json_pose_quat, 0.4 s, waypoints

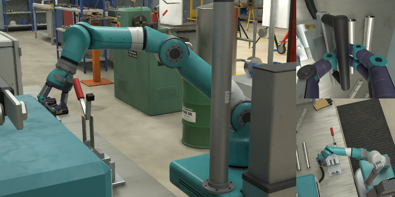R 199 565 1090, 0 47 -88, 0 88 47, 0, tips 0 -9 122, 10 0 121, -10 1 120. Camera -981 847 1433, 86 -44 -25, -45 -89 -1
{"arm": {"position": [0.199, 0.565, 1.090], "rotation": [0.002, 0.000, -0.970, -0.243], "gripper": 0.000, "thumb": [0.000, -0.009, 0.122], "index": [0.010, 0.000, 0.121], "middle": [-0.010, 0.001, 0.120]}}

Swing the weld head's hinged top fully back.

{"arm": {"position": [0.198, 0.564, 1.090], "rotation": [0.002, -0.001, -0.970, -0.242], "gripper": 0.031, "thumb": [0.000, -0.023, 0.122], "index": [0.010, 0.022, 0.123], "middle": [-0.010, 0.021, 0.123]}}
